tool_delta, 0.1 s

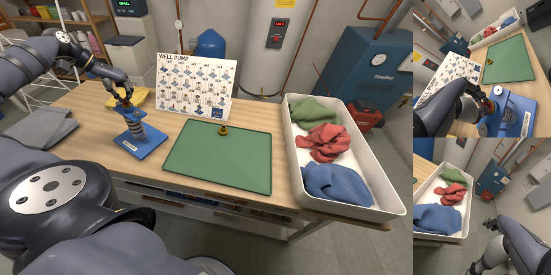R 536 313 107, 0 100 0, 59 0 81, 96, tips 15 -12 123, 21 106 124, 4 106 125, -13 107 122, -28 104 102. L -313 350 526, 0 100 0, -95 0 -30, 4, tips 15 -37 124, 24 -57 125, 6 -54 125, -10 -43 56, -22 -42 51. Base. Head 36 47. Camera 587, 0 73 68, 100 0 0

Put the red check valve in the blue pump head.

R500500500 L500500505500500500496t499492498i499506498m500504498r500500500l500500500 B500500500 E500500
